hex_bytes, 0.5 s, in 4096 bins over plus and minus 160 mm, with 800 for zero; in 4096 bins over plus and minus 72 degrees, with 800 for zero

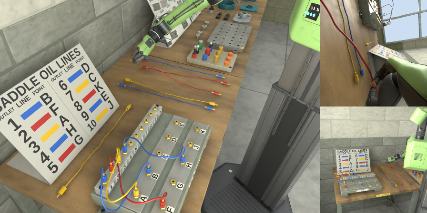R -114 623 1054, -71 71 2, -15 -12 -98, 3, tips 19 34 107, 18 58 107, 7 45 62, -10 43 56. Base. Camera 706, 2 65 76, 100 -3 0

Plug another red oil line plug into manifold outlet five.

2F4B8C4855E29007DFFFF800800800800800800800800800800800800800800800
